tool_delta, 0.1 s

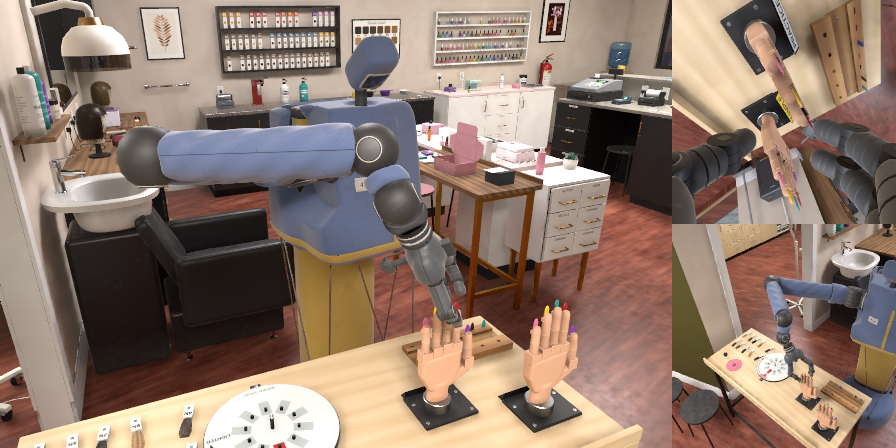R 215 493 830, 45 86 22, 10 -29 95, 50, tips 0 -37 177, 15 35 178, -15 36 178. Base. Camera 767, -1 36 93, 100 2 0

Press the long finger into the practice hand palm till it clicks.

R496486498500500500501t500500500i500501500m500500500 B500500500
